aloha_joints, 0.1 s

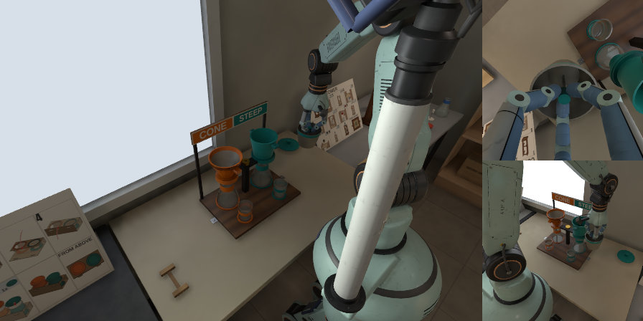R joints 27 8 120 2 48 -53, 347 -178 287, 0 -1 -100, 91 42 0, 11, tips 0 -11 146, 13 7 146, -13 8 146. Torso joints 314. Base. Camera -140 573 841, 59 -50 -64, -65 -76 0
[0.472, 0.134, 2.092, 0.040, 0.834, -0.929, 0.08, 0.000, -0.011, 0.146, 0.013, 0.007, 0.146, -0.013, 0.008, 0.146, 0.314, 0.000, 0.000, 0.000]

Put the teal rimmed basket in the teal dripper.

[0.368, 0.106, 1.982, 0.038, 0.976, -0.817, 0.00, 0.000, -0.003, 0.143, 0.002, 0.001, 0.141, -0.003, 0.002, 0.140, 0.314, 0.000, 0.000, 0.000]
